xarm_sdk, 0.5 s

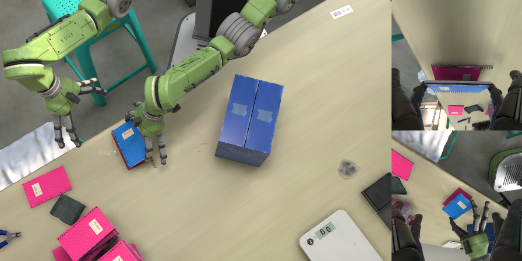R 621 -312 150, 5 34 -94, -99 17 1, 126, tips 18 -99 131, 18 104 128, -18 80 144, -18 -80 144. L 616 -165 51, 19 -24 -95, 78 63 0, 126, tips 18 99 131, 18 -104 128, -18 -67 148, -18 72 146. Camera 926 32 1148, -31 -4 -95, -20 98 2
right.set_servo_cartesian([620.7, -311.8, 149.5, 179.7, 20.0, -100.0])
right.set_gripper_position(850)
right.move_thumb(18.1, -98.7, 131.0)
right.move_index(18.4, 103.6, 128.3)
right.move_middle(-18.4, 80.0, 144.1)
right.move_ring(-18.4, -80.0, 144.1)
left.set_servo_cartesian([615.9, -165.2, 51.0, 179.9, 17.8, 128.7])
left.set_gripper_position(850)
left.move_thumb(18.4, 99.0, 130.8)
left.move_index(18.4, -103.6, 127.9)
left.move_middle(-18.4, -66.6, 147.8)
left.move_ring(-18.4, 71.9, 146.1)

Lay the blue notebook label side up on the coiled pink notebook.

right.set_servo_cartesian([620.6, -311.6, 149.5, 179.7, 20.0, -100.0])
right.set_gripper_position(848)
right.move_thumb(18.1, -98.6, 131.0)
right.move_index(18.4, 105.7, 125.9)
right.move_middle(-18.4, 79.6, 144.4)
right.move_ring(-18.4, -79.4, 144.5)
left.set_servo_cartesian([616.9, -166.2, 51.0, 180.0, 17.9, 128.7])
left.move_thumb(18.4, 98.7, 131.7)
left.move_index(18.4, -103.8, 127.7)
left.move_middle(-18.4, -53.4, 150.5)
left.move_ring(-18.4, 60.2, 149.9)
